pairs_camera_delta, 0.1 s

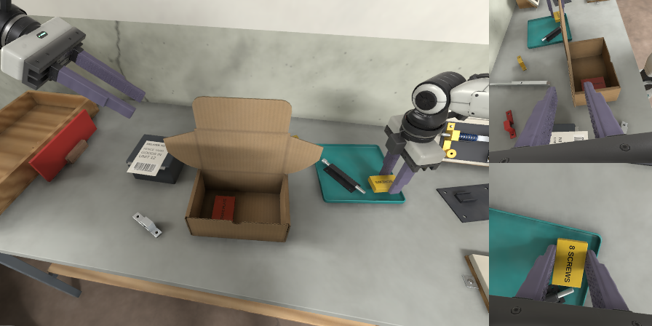R 374 46 615, 12 65 75, 7 75 -66, 43. L -211 -115 449, 76 47 44, -8 75 -66, 40. Base. Head 4 48. Camera 1354, 0 -66 -75

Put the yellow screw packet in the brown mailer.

R: position x=-7 y=-27 z=-34 rotation rx=+0.1 ry=-1.3 rz=-1.5 grip=-1 | L: position x=+0 y=+0 z=+0
